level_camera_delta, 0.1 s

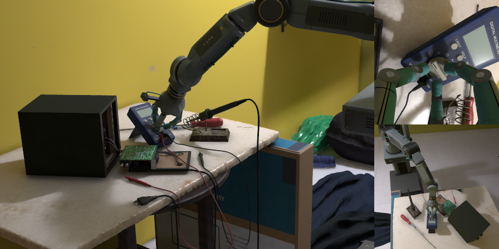R -116 680 1926, -38 82 43, 38 -29 88, 26, tips 0 -21 146, 18 11 147, -18 11 147. Camera 760, -1 33 94, 100 4 0

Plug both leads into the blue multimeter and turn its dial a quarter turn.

R499502501500500500499t500500500i500500500m500500500
